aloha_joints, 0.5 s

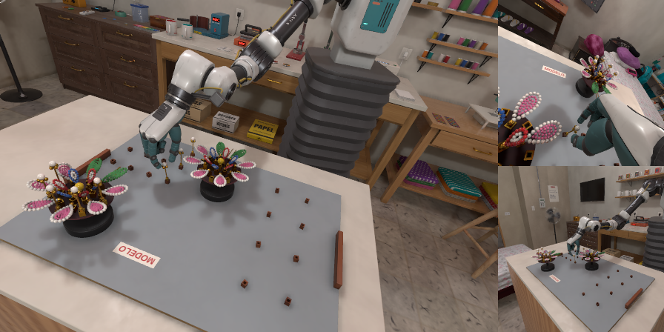R joints 26 33 69 14 -65 29, 532 -537 83, 0 5 -100, 80 -60 -3, 12, tips 15 28 125, 15 66 126, 7 43 74, -10 40 66, -22 39 59. Torso joints 459. Base. Camera 1015 -361 475, -80 5 -60, -7 98 16
[0.449, 0.567, 1.207, 0.252, -1.141, 0.507, 0.12, 0.015, 0.028, 0.125, 0.015, 0.066, 0.126, 0.007, 0.043, 0.074, -0.010, 0.040, 0.066, -0.022, 0.039, 0.059, 0.459, 0.000, 0.000, 0.000]

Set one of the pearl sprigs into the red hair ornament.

[0.460, 0.560, 1.167, 0.258, -1.122, 0.494, 0.12, 0.014, 0.028, 0.125, 0.015, 0.066, 0.126, 0.007, 0.044, 0.073, -0.010, 0.041, 0.065, -0.022, 0.039, 0.059, 0.459, 0.000, 0.000, 0.000]
